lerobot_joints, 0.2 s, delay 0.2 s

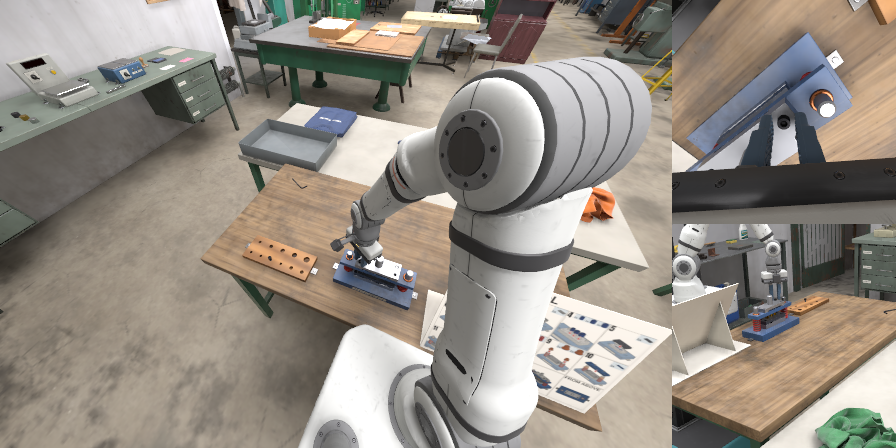R joints -43 21 131 0 29 -105, 343 260 139, 0 -1 -100, 52 85 -1, 21. Torso joints 582. Base. Camera -8 182 766, 56 26 -78, 42 -91 0
{"j1.pos": -42.7, "j2.pos": 21.1, "j3.pos": 130.9, "j4.pos": -0.5, "j5.pos": 28.6, "j6.pos": -105.3, "grip.pos": 20, "t1.pos": 581.8, "forward.pos": 0.0, "left.pos": 0.0, "turn_left.pos": 0.0}

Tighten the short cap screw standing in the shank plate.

{"j1.pos": -42.7, "j2.pos": 21.0, "j3.pos": 131.0, "j4.pos": -0.5, "j5.pos": 28.5, "j6.pos": -159.7, "grip.pos": 0, "t1.pos": 581.8, "forward.pos": 0.1, "left.pos": 0.0, "turn_left.pos": 0.0}
